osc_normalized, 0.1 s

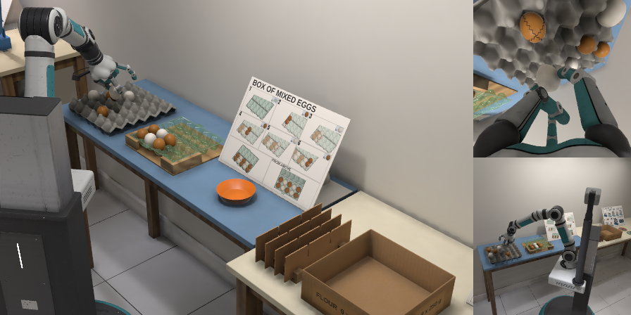R 677 -25 131, 44 -25 -86, 75 -42 51, 104, tips 0 28 100, 26 -8 151, 45 61 146, -45 61 146, -26 -8 151. Base. Camera -1527 -776 1137, 86 12 -50, 14 -99 0

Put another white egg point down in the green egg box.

[-0.089, -0.108, 0.006, 0.005, -0.001, 0.045, -0.31, 0.000, 0.000, 0.000, 0.000, 0.000, 0.000, 0.000, 0.000, 0.000, 0.000, 0.000, 0.000, 0.000, 0.000, 0.000, 0.000, 0.000, 0.000]
